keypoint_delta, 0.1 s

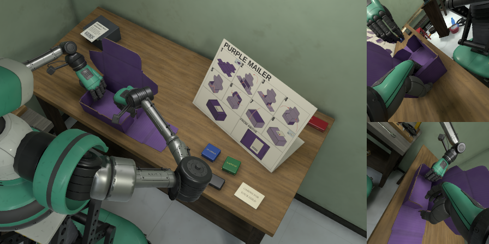R -206 1186 815, 8 99 10, -74 -1 68, 35, tips 15 22 124, 21 72 125, 4 72 125, -13 73 122, -27 75 110. L -366 1279 950, 1 100 0, -73 0 68, 4, tips 15 -40 123, 21 -60 124, 4 -58 123, -12 -55 121, -27 -58 109. Base. Camera 2103, 0 84 54, 100 0 0

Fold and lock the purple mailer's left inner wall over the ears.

R504496504494502484498499507t500496500i500502500m500503500r500503500l500503500 L500500500503501497497501503t501483493i500514495m500507496r500501499l500500500 B500500500
